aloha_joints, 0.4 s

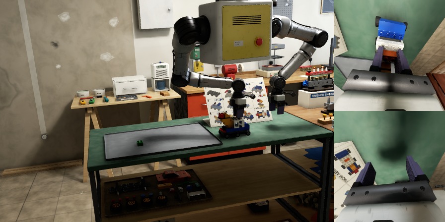R joints 18 82 -91 125 24 -46 -6, 140 -400 923, 0 0 -100, -98 18 0, 76. L joints 50 -9 -118 102 47 -83 23, 148 -129 939, 0 0 -100, -98 18 0, 31. Torso joints 564. Camera -1247 892 1436, 89 -37 -26, -40 -92 -6
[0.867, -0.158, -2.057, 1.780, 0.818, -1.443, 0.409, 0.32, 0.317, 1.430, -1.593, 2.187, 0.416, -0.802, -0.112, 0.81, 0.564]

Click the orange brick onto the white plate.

[0.861, -0.155, -2.063, 1.767, 0.811, -1.432, 0.403, 0.00, 0.317, 1.430, -1.593, 2.188, 0.416, -0.802, -0.112, 0.81, 0.564]
